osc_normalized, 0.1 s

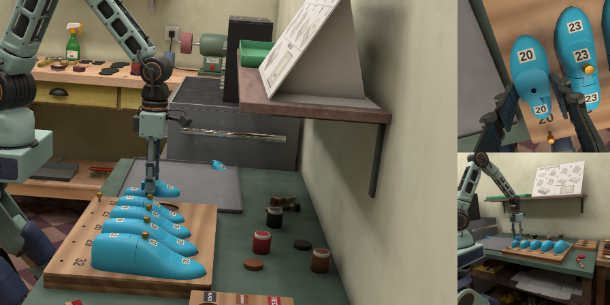R 429 -113 100, 1 0 -100, -1 -100 0, 49. Base. Camera 593 -1533 573, 2 97 -26, 100 0 8

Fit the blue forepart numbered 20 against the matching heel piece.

[0.000, 0.000, -0.050, 0.000, 0.000, 0.000, 0.43, 0.000, 0.000, 0.000]
